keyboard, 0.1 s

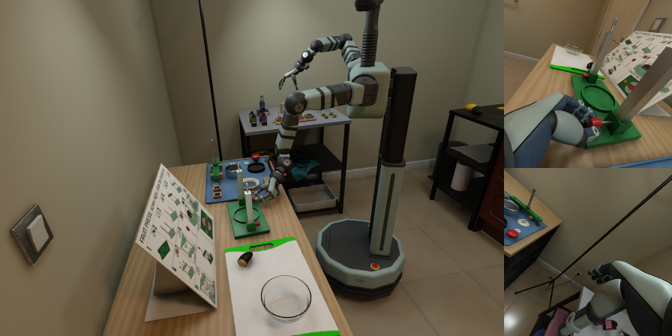R 192 371 1764, -8 99 -8, -99 -8 10, 81, tips 13 -10 103, 18 89 104, 3 90 105, -11 90 102. L -34 653 1023, -90 41 -16, -26 -19 95, 7, tips 13 -30 104, 19 -52 105, 5 -47 105, -8 -36 47. Base. Camera 1529, -3 45 89, 100 7 0

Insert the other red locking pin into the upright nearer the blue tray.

L> a2 f1 x7
